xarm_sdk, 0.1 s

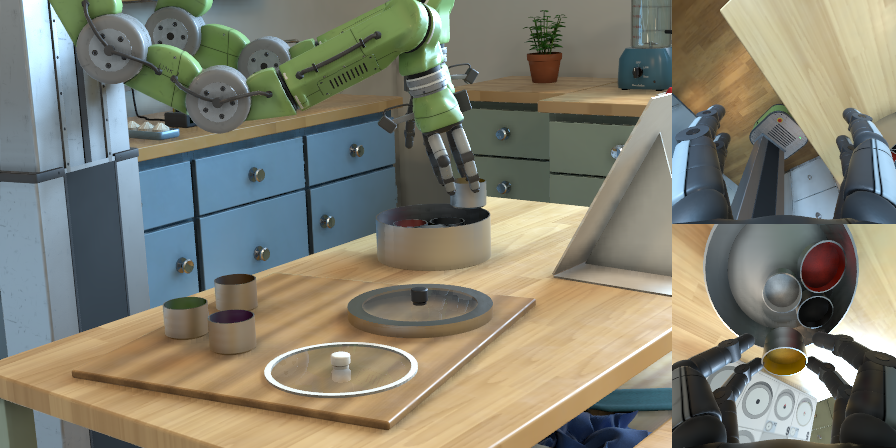R 585 100 116, 23 14 -96, -52 86 0, 60, tips 18 -38 139, 18 38 139, -18 34 148, -18 -33 148. L 432 361 127, -1 0 -100, 69 -73 0, 126, tips 18 74 147, 18 -74 147, -18 -74 147, -18 74 147. Base. Camera 1224 -1503 446, -46 86 -22, 89 46 -5
right.set_servo_cartesian([584.6, 99.9, 116.3, 179.9, 15.7, -148.8])
right.set_gripper_position(406)
right.move_thumb(18.4, -38.4, 139.0)
right.move_index(18.4, 37.8, 138.6)
right.move_middle(-18.4, 33.8, 148.0)
right.move_ring(-18.4, -33.1, 148.2)
left.set_servo_cartesian([431.5, 360.6, 127.0, -179.8, 0.2, 43.4])
left.set_gripper_position(850)
left.move_thumb(18.4, 74.0, 146.6)
left.move_index(18.4, -74.1, 146.5)
left.move_middle(-18.4, -74.1, 146.5)
left.move_ring(-18.4, 74.1, 146.5)
base.move(0.0, 0.0, 0.0)

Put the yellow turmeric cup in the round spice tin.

right.set_servo_cartesian([584.6, 99.6, 114.7, 179.9, 15.8, -148.8])
right.set_gripper_position(407)
right.move_index(18.4, 38.1, 138.6)
right.move_middle(-18.4, 25.5, 146.9)
right.move_ring(-18.4, -24.7, 147.0)
left.set_servo_cartesian([431.6, 360.8, 126.9, -179.8, 0.2, 43.4])
base.move(0.1, 0.1, 0.0)
